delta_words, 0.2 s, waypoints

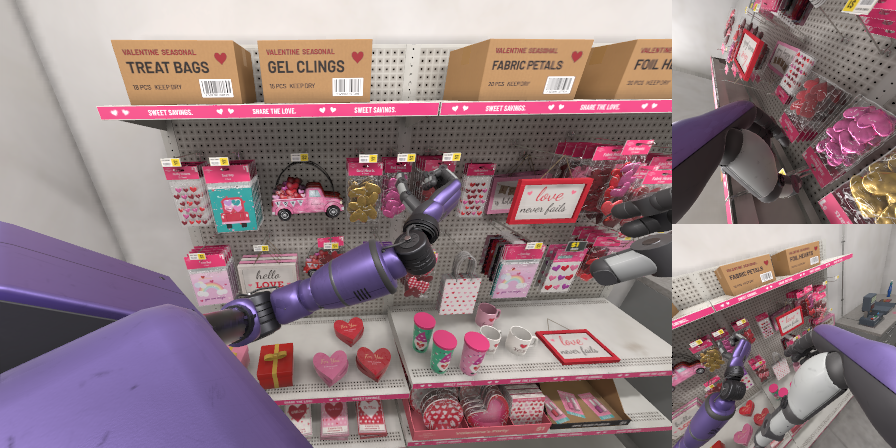R 355 156 280, -50 65 57, 76 1 65, 168, tips 26 -19 216, 37 182 218, 7 183 219, -22 184 213, -49 181 180. L 262 241 859, -24 -42 88, -97 2 -26, 46, tips 26 -32 218, 36 -132 220, 3 -76 130, -18 -71 116, -37 -68 104. Camera 1816, 0 44 90, 100 1 0

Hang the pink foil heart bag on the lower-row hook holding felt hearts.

R down 1t500500500 L left 6 up 1 away 31 tipaway 0 open 1t500500500i500500500m500500500r500500500l501500500
